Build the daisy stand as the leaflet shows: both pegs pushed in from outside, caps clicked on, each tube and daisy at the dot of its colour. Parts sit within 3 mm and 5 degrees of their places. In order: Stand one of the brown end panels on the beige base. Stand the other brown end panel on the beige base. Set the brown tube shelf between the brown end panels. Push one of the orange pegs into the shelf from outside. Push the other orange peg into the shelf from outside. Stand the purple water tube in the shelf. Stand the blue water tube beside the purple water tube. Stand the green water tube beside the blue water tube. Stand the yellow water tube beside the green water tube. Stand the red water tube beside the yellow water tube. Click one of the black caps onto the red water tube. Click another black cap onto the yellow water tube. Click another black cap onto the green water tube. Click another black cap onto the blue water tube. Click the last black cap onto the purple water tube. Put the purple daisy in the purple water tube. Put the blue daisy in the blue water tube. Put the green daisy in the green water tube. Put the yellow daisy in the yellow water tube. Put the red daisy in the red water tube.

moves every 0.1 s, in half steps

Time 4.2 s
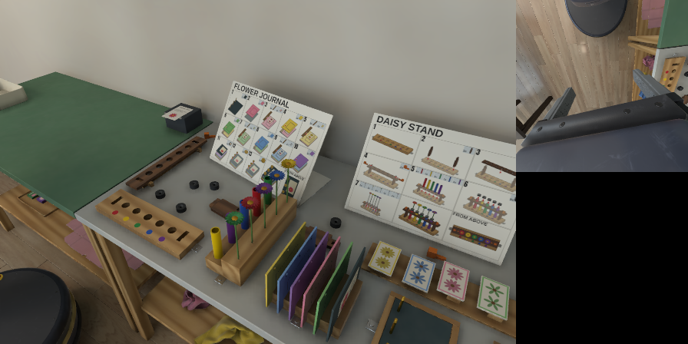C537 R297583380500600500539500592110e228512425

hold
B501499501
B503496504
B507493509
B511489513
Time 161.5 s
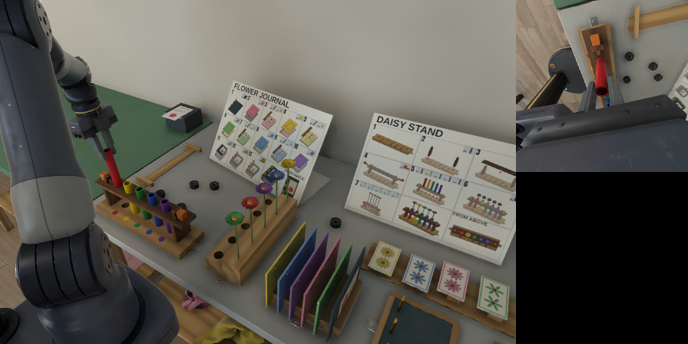C537 R389628444511599494546500589023e405526379

hold
hold
hold
R501514498
R501532498
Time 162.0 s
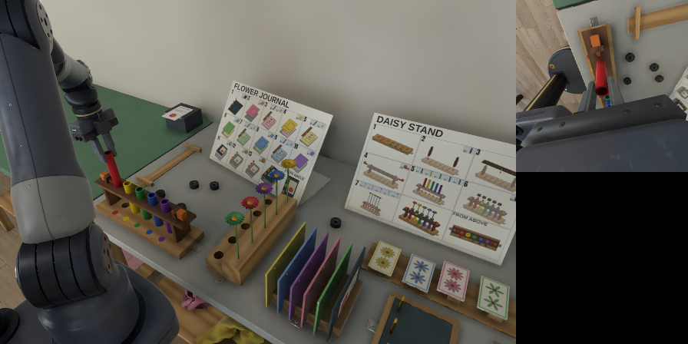C537 R389631444511599494546500589023e405526380

R501548498
R501554498
R501556498
R503548499
R503534499
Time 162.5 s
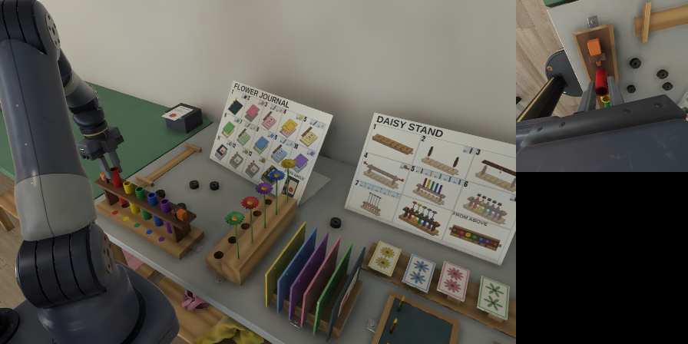C537 R389645444511599494546500589023e403531386

R501522498
R501514498
R502512496
hold
R501500498
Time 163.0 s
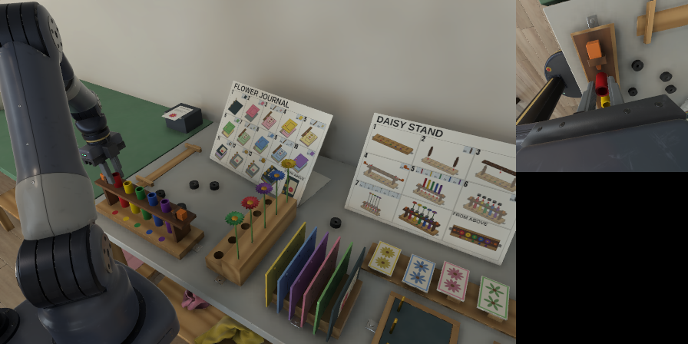C537 R389648444511599494546500589023e402533389

hold
hold
R501506498
R501514498
R501516498
R501512498
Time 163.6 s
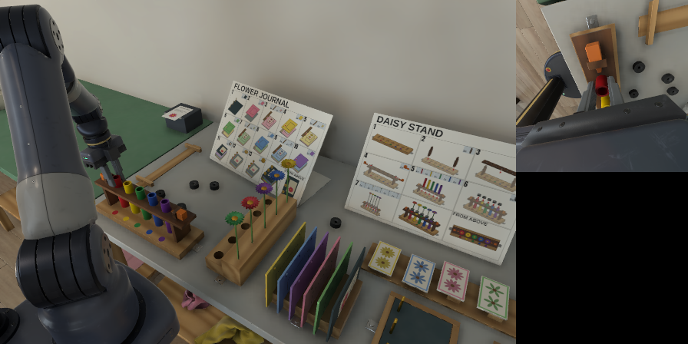C537 R389651444511599494546500589023e402534390

hold
hold
R503502499500500500511
hold
hold
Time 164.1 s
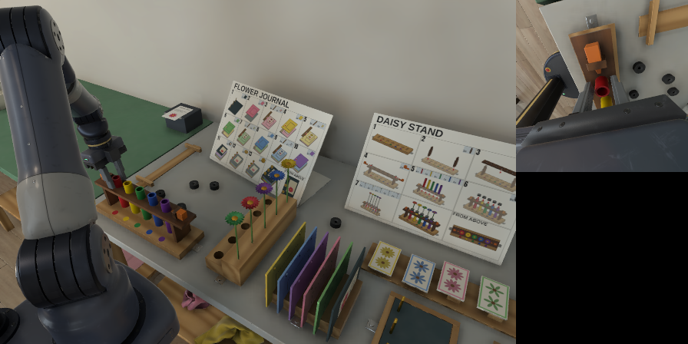C537 R389652444511599494546500589034e402535390

hold
R501496498
R501482498
R501468498
R510456498
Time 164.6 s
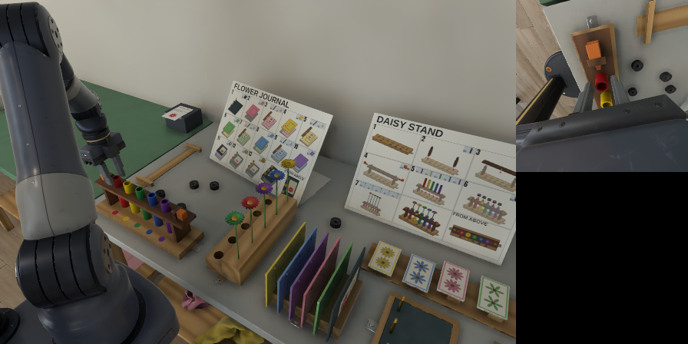C537 R389647444511599494546500589034e402533389

R523450497502500501500
R546448498503502503500
R567450496503504503509
R584460497502504505500
R591478496502504505500
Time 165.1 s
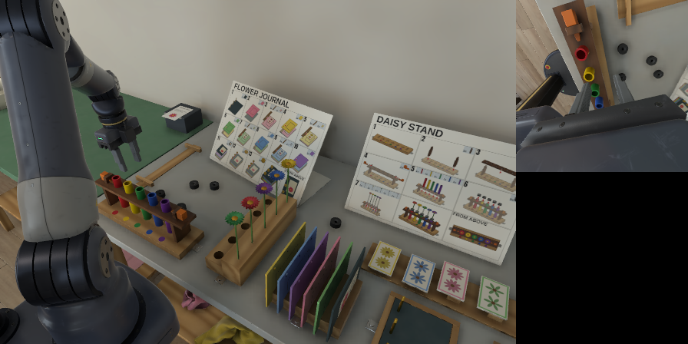C537 R405635444507600496548500587043e411526381

R590504498503504503500
R580528497503504503500
R569556497503504503500
R558578497503504503500
R549590497503504503500
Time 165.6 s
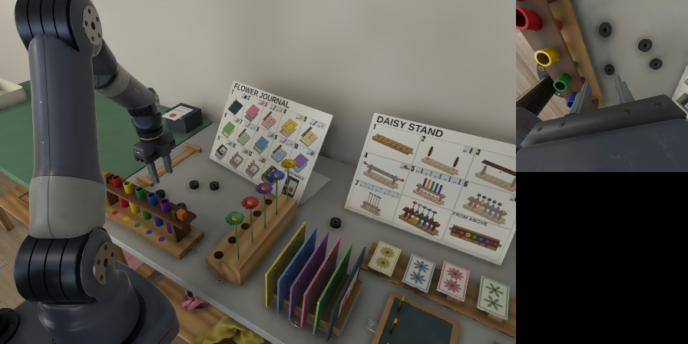C537 R425649444503600498552500586043e421528385

R542590499503504503500
R534582497503504503500
R528572497503504503500
R516554498
R505536498502500501500
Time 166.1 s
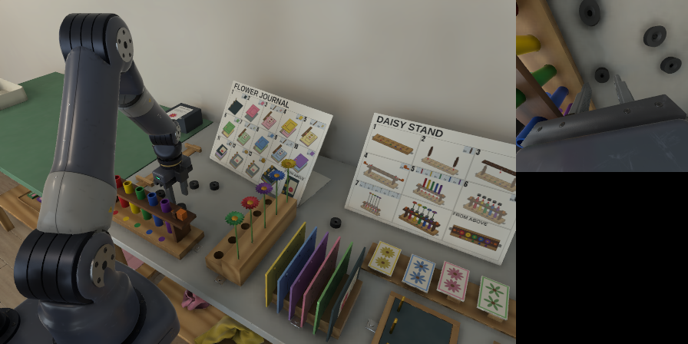C537 R432669444500600500554500584043e427539397

R501516498
R501502498
hold
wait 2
R502510496
R502522496
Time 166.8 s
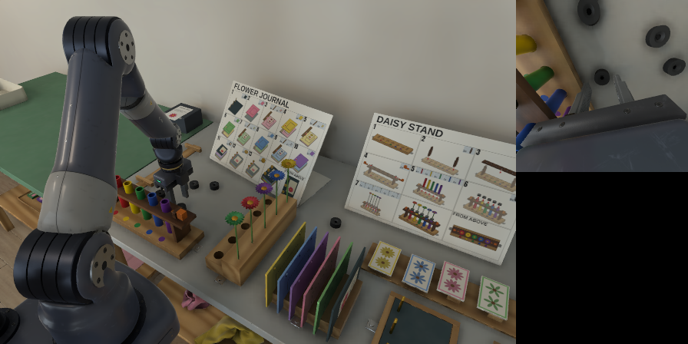C537 R432671444500600500554500584043e427541399

R501526498
R500526500
R499524497
R501520498
R501512498
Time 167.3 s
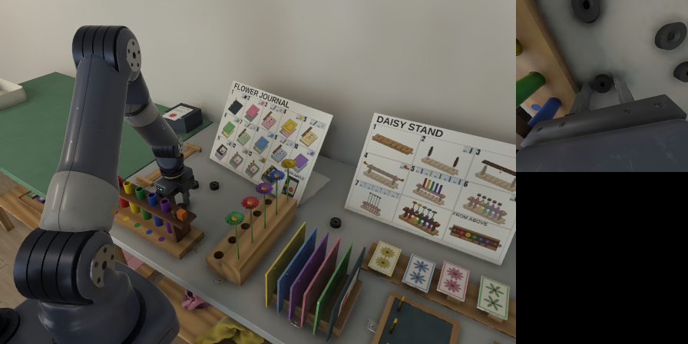C537 R432678444500600500554500584043e428545403

hold
hold
R501496498500500500477
hold
R501498498
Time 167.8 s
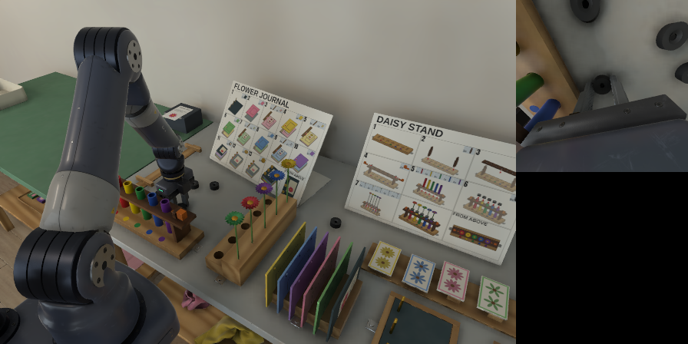C537 R432678444500600500554500584031e428546404

hold
hold
hold
R499482497
R497460497
R488438497500498500500
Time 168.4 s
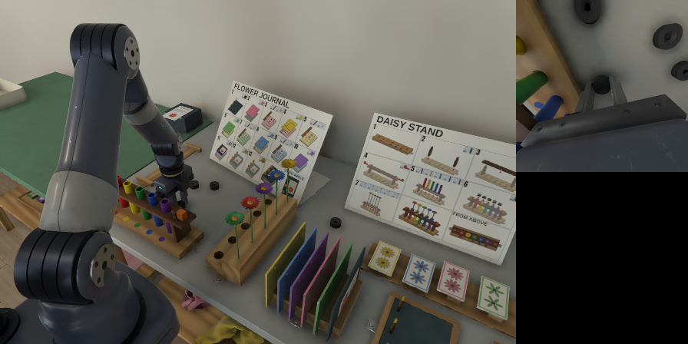C537 R432674444500600500554500584030e427543401

R478422499500496500500
R468406499500496500500
R461400499500496500500
R452400499500496500500
R446408498499496502500
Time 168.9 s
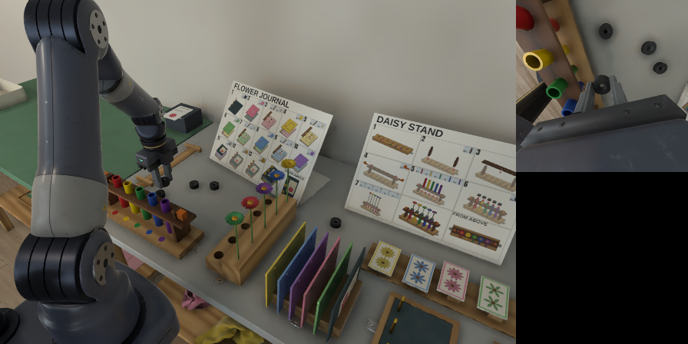C537 R422650444501600500551499586030e421529386

R435432498499496502500
R424456500500494500500
R410480500
R404494500500496500500
R415502500499496502500
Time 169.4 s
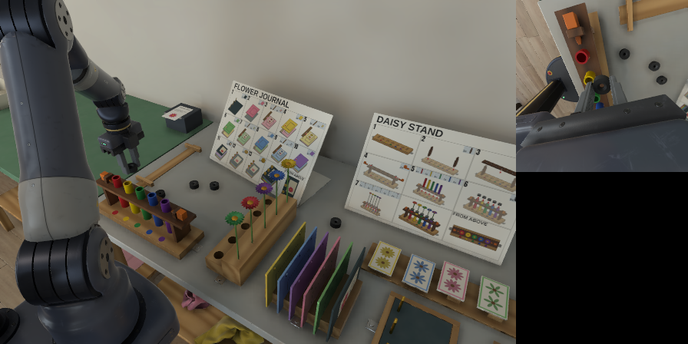C537 R400639444501600500547499588030e411526381

R430506500499496502500
R457516499
R479522498
R494516498
hold
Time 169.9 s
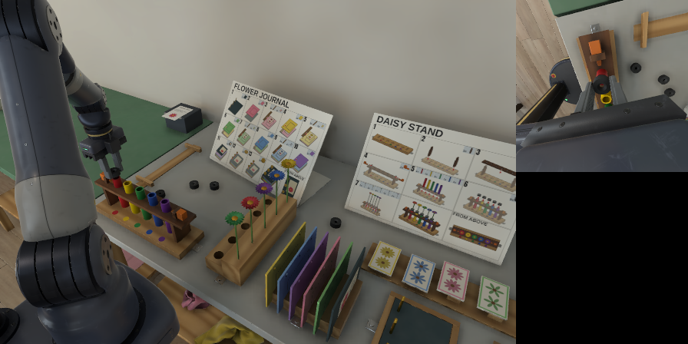C537 R389643444500600500546500589030e406528383

hold
hold
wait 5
R503506499
R503514499
R501516498
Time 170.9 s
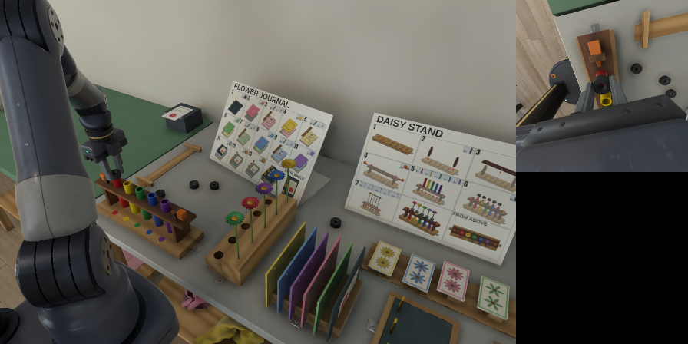C537 R389645444500600500546500589030e406529384

R501514498
hold
hold
R501498498502500501500
hold
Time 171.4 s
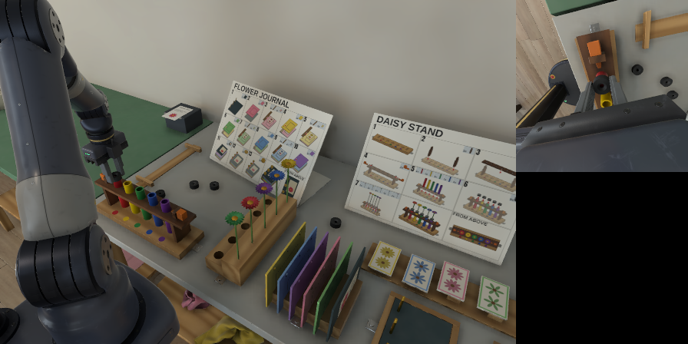C537 R389647444500600500546500589030e406530385

hold
R501508498
R502516496498500499500
R502520494
R503526493
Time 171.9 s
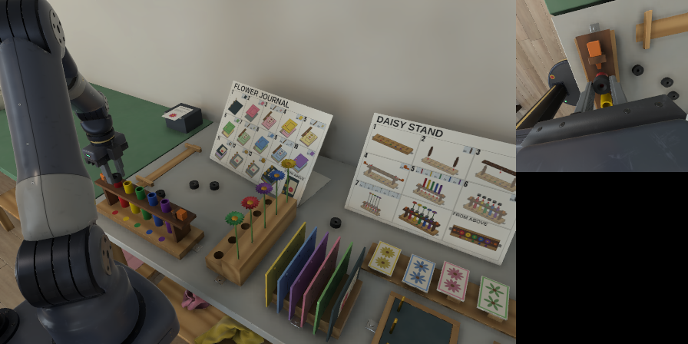C537 R389648444500600500546500589030e405530386

R503526493498500499500
hold
hold
R502514494498500499500
R501504498500500500512
R501502498
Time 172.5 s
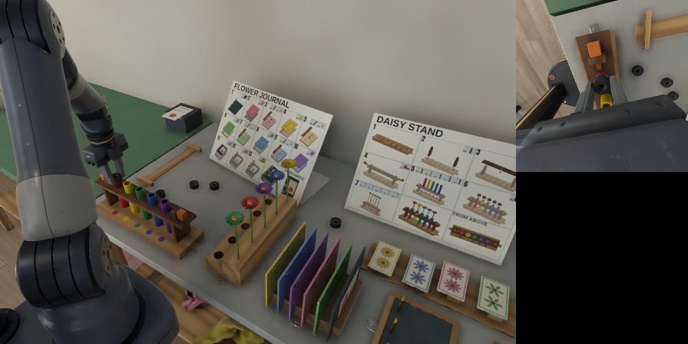C537 R389648444500600501546499589035e405530386

hold
hold
R503494499
R503480499
R505466498
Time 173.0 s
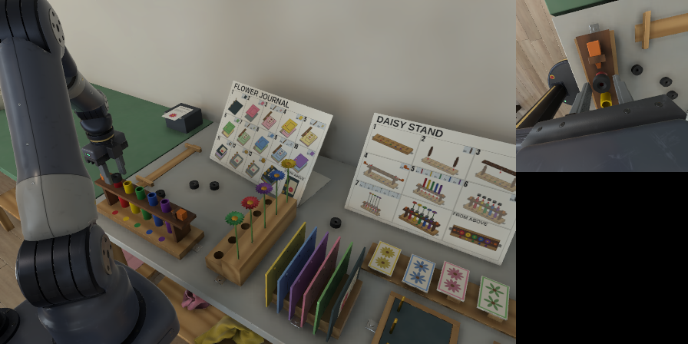C537 R389646444500600501546499589042e406530385

R519460495
R538458493
R562458492
R581460489
R593458486500502500500
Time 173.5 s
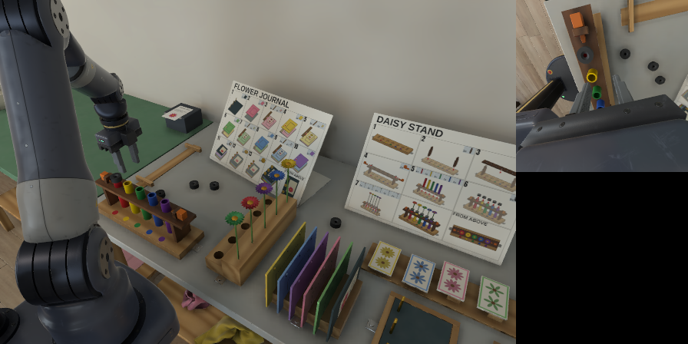C537 R404635442500600501546499589042e413524378

R596456485
R600458487
R601462487500502500500
R601466487
R602470485
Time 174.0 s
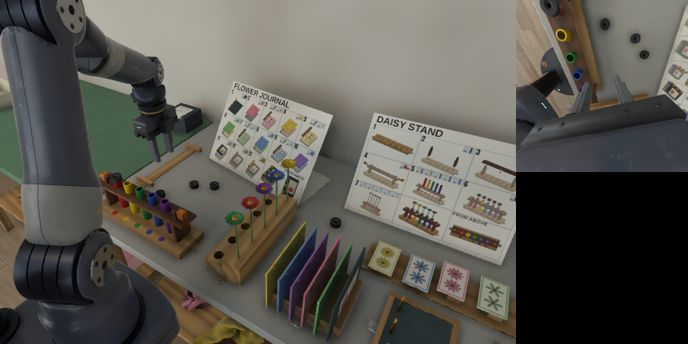C537 R432624439499600501547499588042e423519369

R605476484499502497500
R604480486
R604484486
R607490485500502500500
R605494484
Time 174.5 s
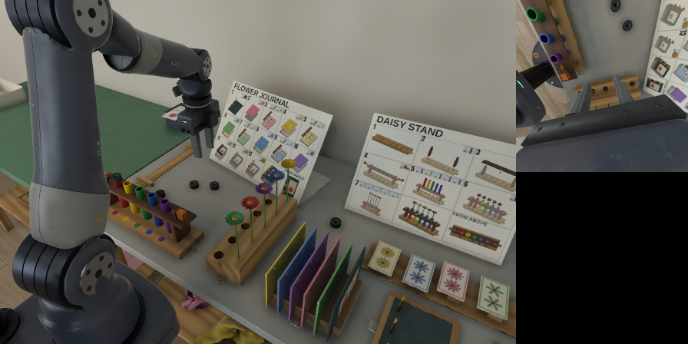C537 R461620436499600500549500587042e433520367

R607498485
R607498485501502498500
R607500485
R604500486
R607500485
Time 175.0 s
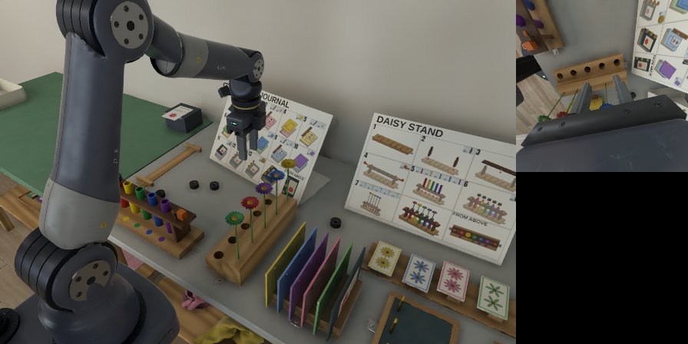C537 R487620433500600501549500587042e445524370

R607500485499502497500
R607500485
R607500485500502500500
R607500485500502500500
R604502486
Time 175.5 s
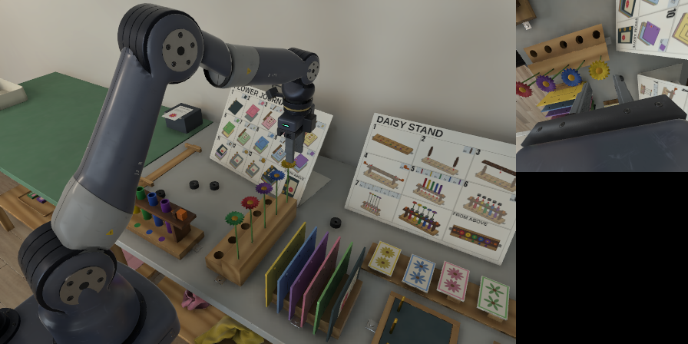C537 R520620429500600500551500586042e461532373

R601508487501502498500
R602520485
R598534486
R582554487500502500500
R568576490
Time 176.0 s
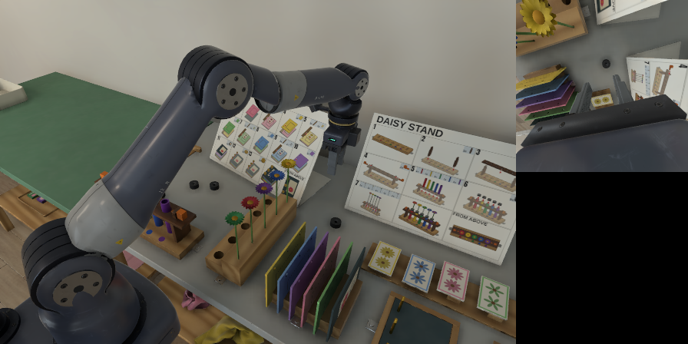C537 R545630426499600500552500585042e478548377

R542592494501502498500
R519600495
R503602497499502497500
R500602500
R498594499500502500500
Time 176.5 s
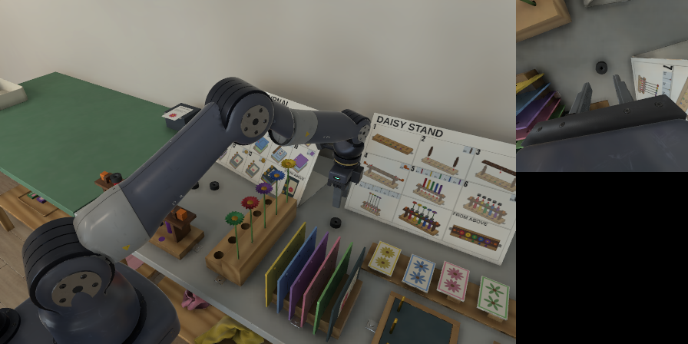C537 R550656426500600500554500584042e487563380

R496580498
R498556499
R498538499
R498518499
hold
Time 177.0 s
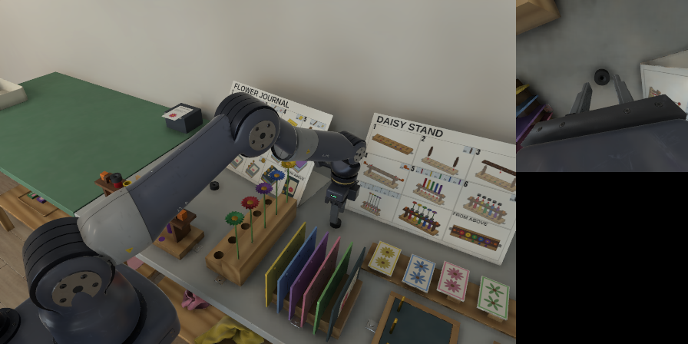C537 R549670426500600500554500584042e490571382

hold
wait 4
R496498498
hold
hold
hold
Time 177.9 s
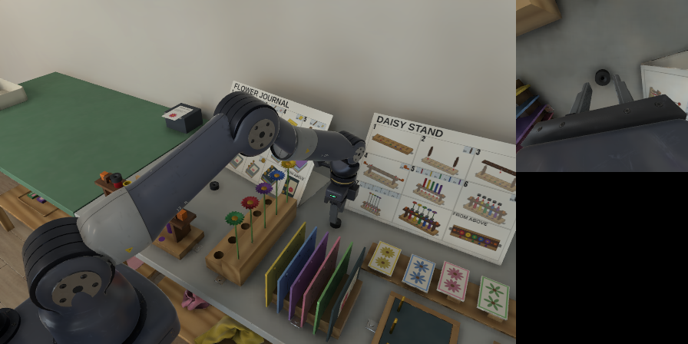C537 R549670426500600500554500584042e489570382

R500510500
R499520497
R499526497
R499526497
R498524499
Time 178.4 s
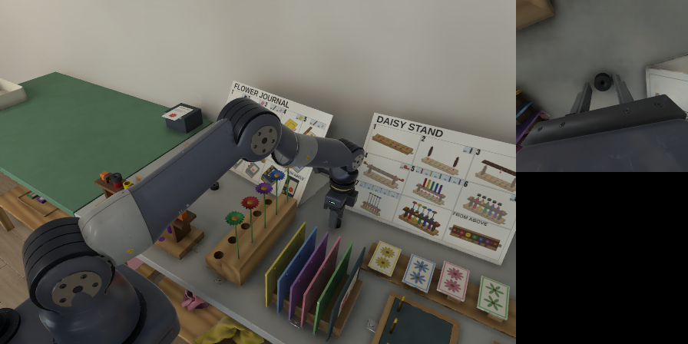C537 R549676426500600500554500584042e490574383

R498518499
R498510499
hold
hold
R498498499500500500479
hold
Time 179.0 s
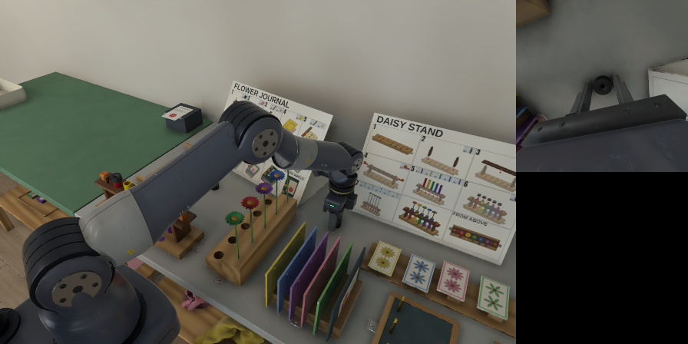C537 R549678426500600500554500584037e491575383

hold
hold
hold
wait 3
R499482497
R497462497
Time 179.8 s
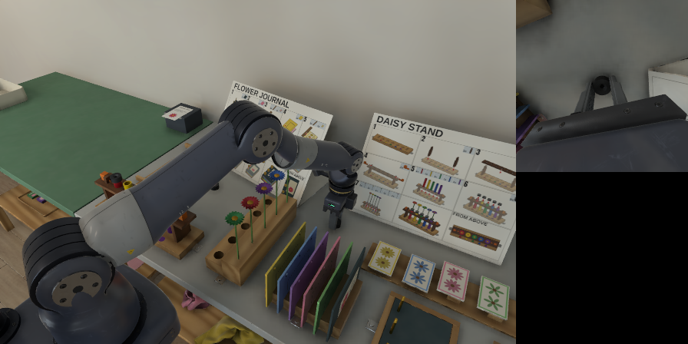C537 R549677426500600500554500584030e491574383

R491440492
R483424484
R475410478
R470404474500498500500
R468400473
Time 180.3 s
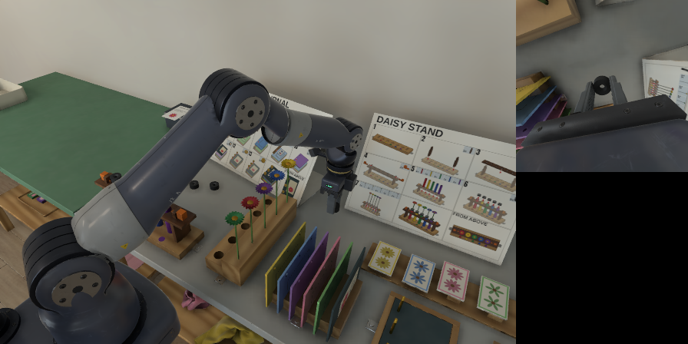C537 R545659422500600500554500584030e484556378

R466398472
R458404475
R450410479499498502500
R436416481
R424428484500498500500
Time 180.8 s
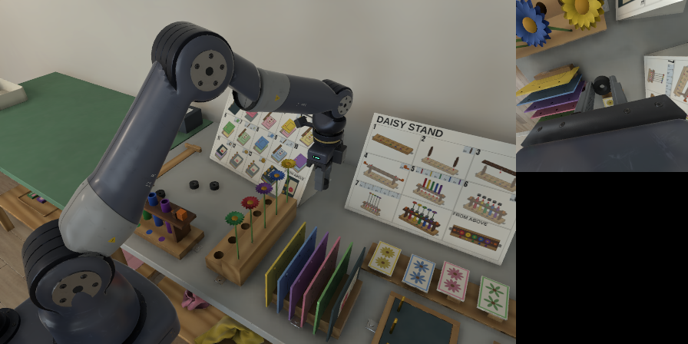C537 R532631415500600500552500585030e470536369

R411442490500498500500
R402456495
R397472501499498502500
R395484505
R393494506
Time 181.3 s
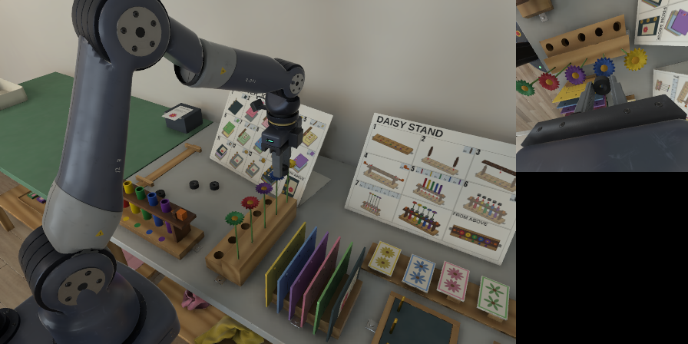C537 R505620414500600500551500586030e451522362

R395498507500498500500
R394498508
R394498508
R394500508501498503500
R394500508
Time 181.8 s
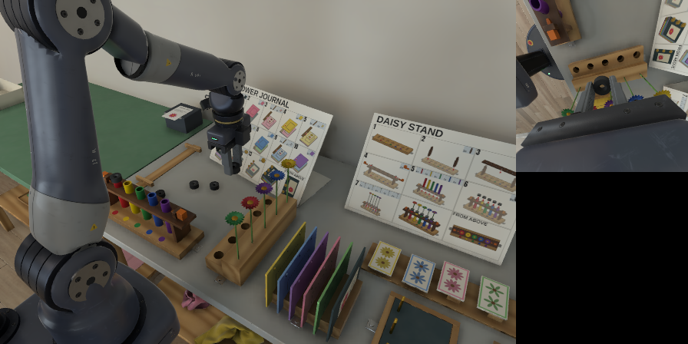C537 R475620417501600500550500587030e436517357

R395498507
R395498507500498500500
R394500508
R396500509
R396500509501498503500
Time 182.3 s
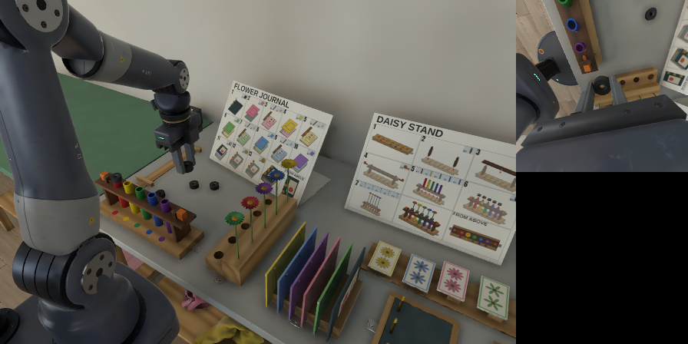C537 R449620418501600500549499587030e426514352

R395502511
R395506516
R397512521
R401522527499498502500
R407532534
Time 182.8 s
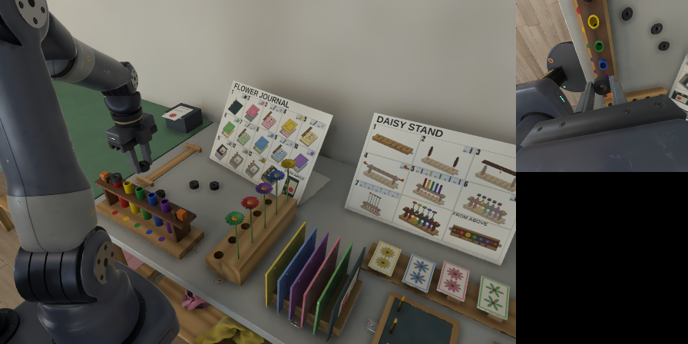C537 R417623423501600500547500588030e419515355

R419546546501498503500
R435558555
R451562553502498501500
R463558545
R480546526
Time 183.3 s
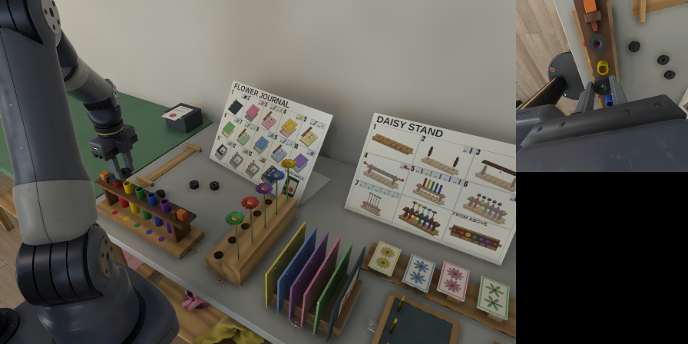C537 R400638436501600500546500589030e412522374

R493536512
R499518502
hold
R503500499
R503500499
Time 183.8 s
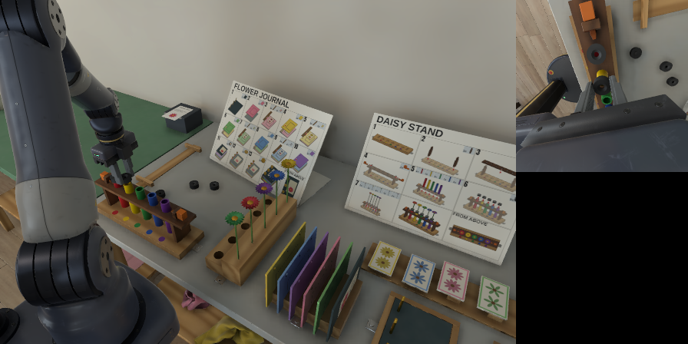C537 R399643437500600501546499589030e411525379

hold
R501498498
hold
R503498497
hold
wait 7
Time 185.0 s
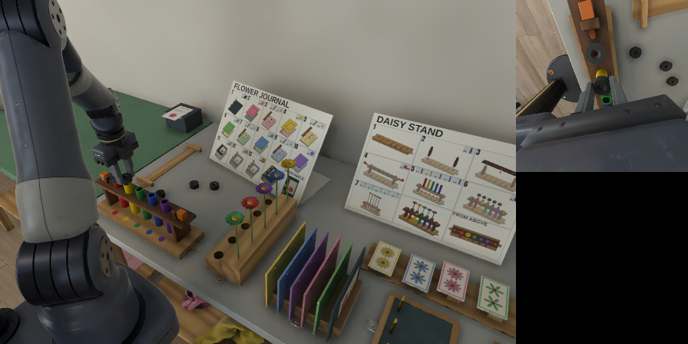C537 R399643437500600500546499589030e411525379

R500508500
R500514500
R501516498
R501512498
R501506498
hold
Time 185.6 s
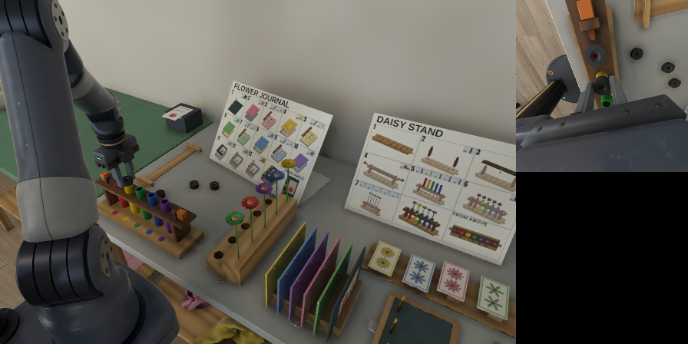C537 R399646438500600500546500589030e411526381

hold
R501500498500500500500
R501494498
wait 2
R501504498
R501510498
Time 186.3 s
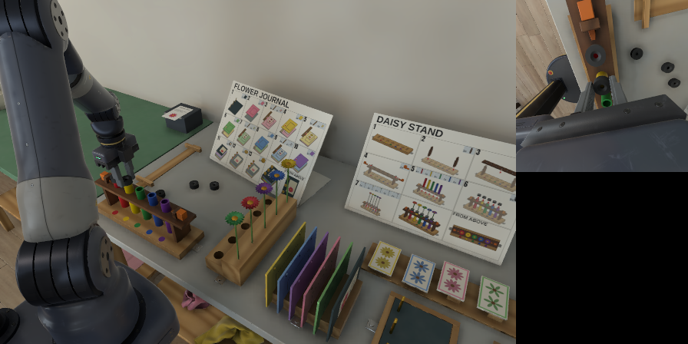C537 R399646438500600500546500589030e411526380

hold
hold
R501500498
R501496498
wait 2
R501504498
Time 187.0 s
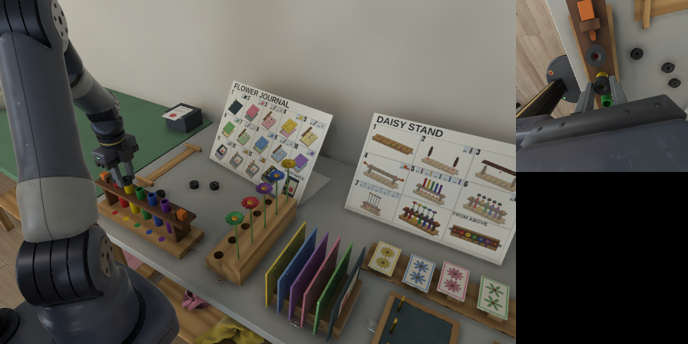C537 R399645438500600500546500589030e411526380

R501510498
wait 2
R502502496
R502496496
R502494496
hold
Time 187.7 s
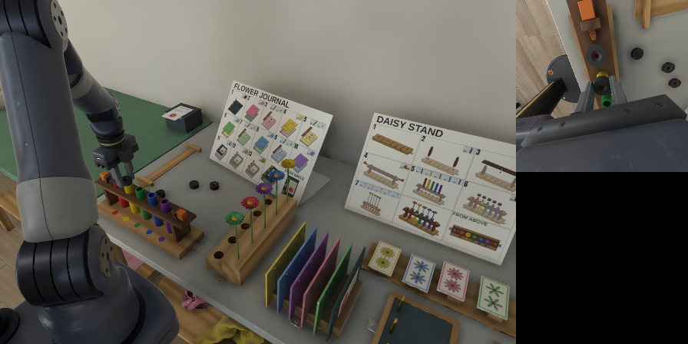C537 R399645437500600500546500589030e411526380

R503504499
R503510499
R501508498
hold
hold
